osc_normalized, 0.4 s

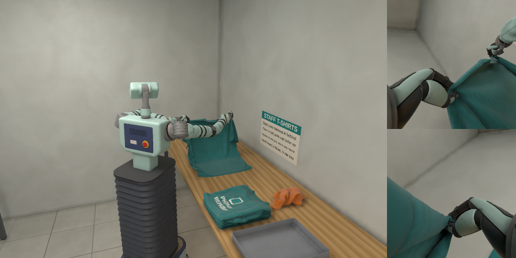R 811 -321 339, 74 0 -67, 67 1 74, 0, tips 14 36 103, 18 46 105, 3 43 103. L 537 -40 339, 70 -25 -67, -69 -1 -72, 0, tips 14 -39 102, 19 -47 105, 4 -46 103. Base. Camera -1313 -1022 960, 85 43 -31, 45 -89 -1

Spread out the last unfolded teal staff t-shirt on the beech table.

[0.002, -0.001, -0.175, 0.000, 0.000, 0.000, 1.00, 0.000, 0.000, 0.000, 0.000, 0.000, 0.000, 0.000, 0.000, 0.000, 0.006, -0.001, -0.174, 0.004, 0.005, -0.001, 1.00, 0.000, 0.000, 0.000, 0.000, 0.000, 0.000, 0.000, 0.000, 0.000, 0.000, 0.000, 0.000]
